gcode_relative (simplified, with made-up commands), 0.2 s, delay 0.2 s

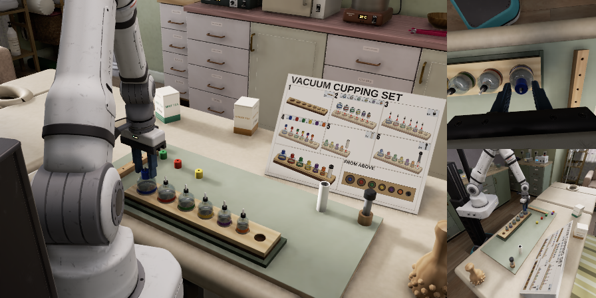R 499 85 106, 0 0 -100, 36 93 0, 37. Base. Camera -394 -309 698, 86 18 -48, 21 -98 1

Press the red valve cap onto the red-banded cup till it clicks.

G91 G1 X7.7 Y-1.8 Z9.7
